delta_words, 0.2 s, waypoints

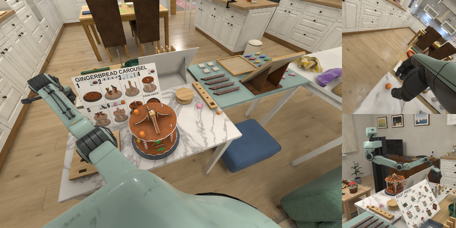R -577 550 516, -1 100 0, -49 0 87, 38, tips 19 28 149, 31 85 150, 8 85 150, -14 49 80. Base. Head 54 50. Camera 640, 0 77 64, 100 0 0

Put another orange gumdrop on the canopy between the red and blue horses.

R down 23 tipaway 1 cw 1 open 1t500500500i500500500m500500500r500500500 B500500500
